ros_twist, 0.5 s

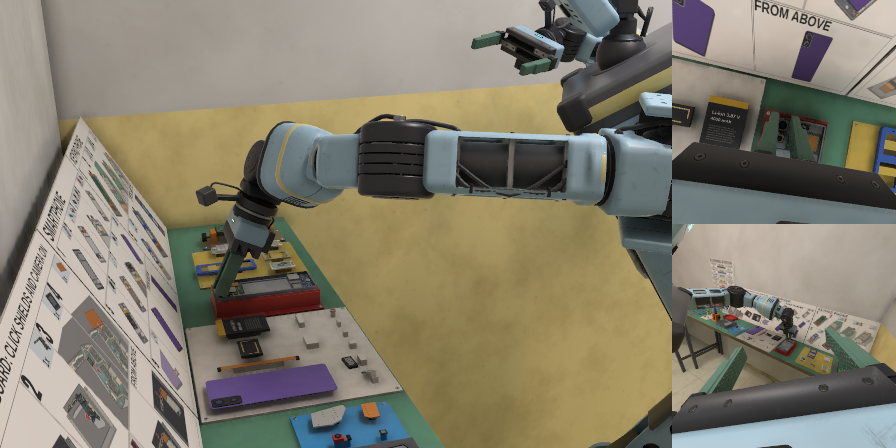R 322 -291 361, 54 84 -7, 79 -48 37, 110. L 717 176 48, 39 23 -89, 50 -86 0, 15. Base. Camera 195 1258 501, 28 -92 -29, -96 -28 -4

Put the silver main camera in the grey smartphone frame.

right_twist: {linear: {x: 0.000, y: 0.000, z: 0.000}, angular: {x: 0.00, y: 0.00, z: 0.00}}
right_gripper: {position: 0.110}
left_twist: {linear: {x: 0.003, y: -0.002, z: 0.004}, angular: {x: 0.00, y: 0.00, z: 0.00}}
left_gripper: {position: 0.000}
cmd_vel: {linear: {x: 0.000, y: 0.000}, angular: {z: 0.000}}
